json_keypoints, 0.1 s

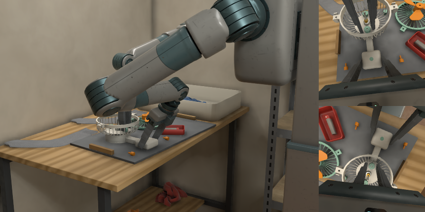R 609 49 73, 0 0 -100, -17 99 0, 33. L 492 55 32, 50 -2 -87, -5 -100 -1, 72. Base. Camera -400 1298 569, 54 -80 -25, -83 -56 0
{"right": {"points": [608.8, 49.4, 192.5, 613.4, 23.1, 72.5, 604.5, 75.7, 72.5]}, "left": {"points": [432.6, 56.9, 136.0, 490.2, 9.0, 31.8, 494.6, 100.4, 32.3]}, "base": [0.0, 0.0, 0.000]}

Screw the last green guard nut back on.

{"right": {"points": [609.3, 49.4, 193.5, 625.9, 28.6, 73.5, 592.6, 70.3, 73.5]}, "left": {"points": [432.3, 57.0, 136.0, 490.2, 14.1, 31.8, 494.3, 95.3, 32.4]}}
